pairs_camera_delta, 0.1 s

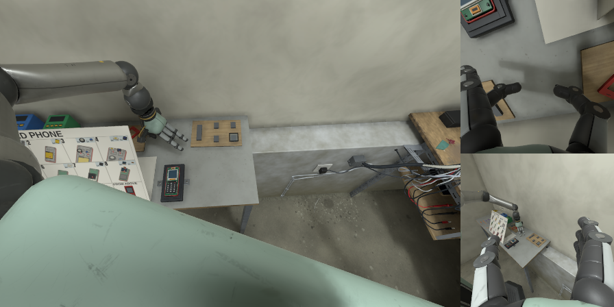R 387 -45 255, -71 -52 47, 69 -64 35, 126, tips 0 -75 145, 23 74 147, 0 74 147, -23 74 147. L -278 -58 846, 5 51 86, -95 -25 20, 49, tips 0 35 130, 23 -99 133, 0 -32 132, -23 -97 134. Base. Head 19 60. Camera 752, 0 -50 -87

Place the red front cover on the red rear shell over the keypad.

R: position x=-1 y=+0 z=-1 rotation rx=+0.1 ry=+0.0 rz=+0.0 | L: position x=-55 y=-14 z=+9 rotation rx=+0.4 ry=+2.8 rz=+5.9 grip=+1 thumb thumb_x=+0 thumb_y=+0 thumb_z=+1 index index_x=+0 index_y=-3 index_z=-3 middle middle_x=+0 middle_y=+0 middle_z=+0 ring ring_x=+0 ring_y=-3 ring_z=-2 | base forward=+0 left=+0 turn_left=+0.0
